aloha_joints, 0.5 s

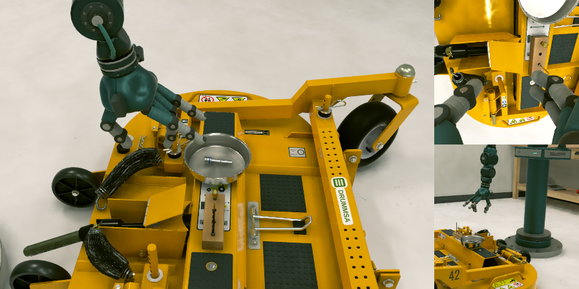R joints -13 84 93 2 -9 13, 575 110 393, 21 0 -98, 98 0 21, 59, tips 0 -40 144, 35 101 131, 12 38 147, -12 38 147, -35 103 129. Camera 711 -503 910, -1 76 -65, 100 4 3
[-0.221, 1.474, 1.617, 0.042, -0.155, 0.226, 0.47, 0.000, -0.040, 0.144, 0.035, 0.101, 0.131, 0.012, 0.038, 0.147, -0.012, 0.038, 0.147, -0.035, 0.103, 0.129]

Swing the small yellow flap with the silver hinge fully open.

done
